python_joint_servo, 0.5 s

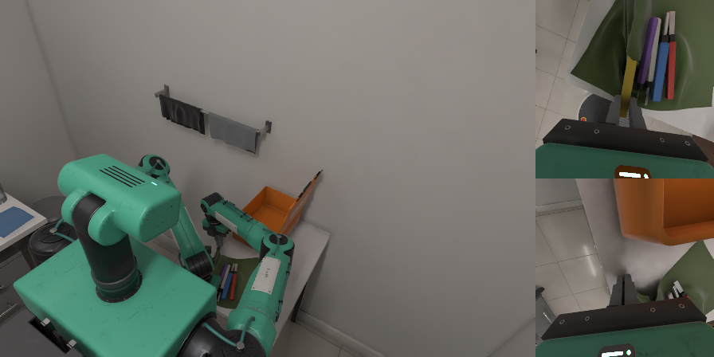R joints 74 -10 -97 60 76 -89 72, 577 144 24, -1 -18 -98, 1 -98 18, 2. L joints 86 17 -118 129 -122 79 -46, 361 47 39, 20 6 -98, 25 -97 -1, 15. Torso joints 654. Base. Camera -138 -368 1063, 72 33 -61, 49 -87 10
right.servo_j([1.298, -0.182, -1.692, 1.041, 1.320, -1.548, 1.254])
right.gripper.move(0.002)
left.servo_j([1.496, 0.299, -2.063, 2.253, -2.126, 1.376, -0.807])
left.gripper.move(0.015)
torso.move(0.654)
base.move(0.000, 0.000, 0.000)

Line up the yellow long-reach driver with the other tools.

right.servo_j([1.299, -0.181, -1.693, 1.043, 1.311, -1.538, 1.256])
right.gripper.move(0.003)
left.servo_j([1.496, 0.299, -2.060, 2.258, -2.121, 1.371, -0.810])
left.gripper.move(0.009)
